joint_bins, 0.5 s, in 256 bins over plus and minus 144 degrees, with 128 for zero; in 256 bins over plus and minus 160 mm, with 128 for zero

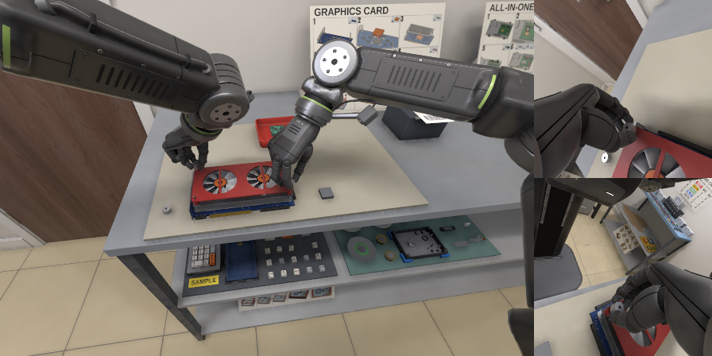R joints 106 43 -98 99 137 -78 -71, 433 -99 72, -1 0 -100, -55 84 0, 7, tips 13 28 104, 20 48 105, 4 48 105, -9 36 47, -18 35 43. L joints 137 7 -133 101 105 -79 129, 507 82 72, 0 0 -100, -56 -83 0, 7, tips 13 -30 104, 20 -51 106, 5 -48 105, -8 -36 47, -18 -35 42. Torso joints 533. Base. Camera 134 -12 386, 70 -10 -71, -14 -99 0

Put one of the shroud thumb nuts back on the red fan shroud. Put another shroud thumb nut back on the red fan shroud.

128 128 128 128 128 128 128 0 128 128 128 128 128 128 128 128 128 128 128 128 128 128 128 128 128 128 128 128 128 128 0 128 128 128 128 128 128 128 128 128 128 128 128 128 128 128 128 128 128 128
